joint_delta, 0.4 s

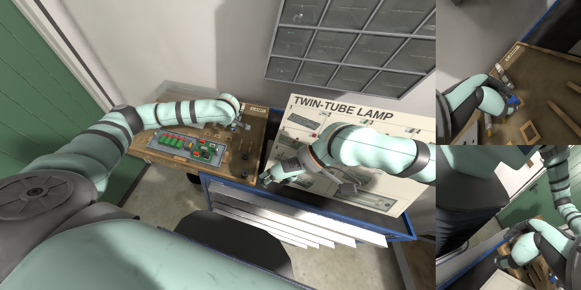R joints 69 62 -69 131 119 -63 -17, 283 -79 1059, 1 0 -100, -34 94 0, 37, tips 13 15 104, 20 64 106, 5 64 105. L joints 60 42 -60 106 65 -99 102, 505 99 1012, 0 0 -100, -100 1 0, 8, tips 13 -30 104, 20 -50 105, 6 -50 105. Torso joints 351. Base. Head 18 52. Camera 82 23 1473, 56 19 -81, 31 -95 -1

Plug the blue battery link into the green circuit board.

R500500500501499500501499t500500500i500500500m500500500 L486570514630554433570492t502484494i498509497m499508496 B500500500 E500500
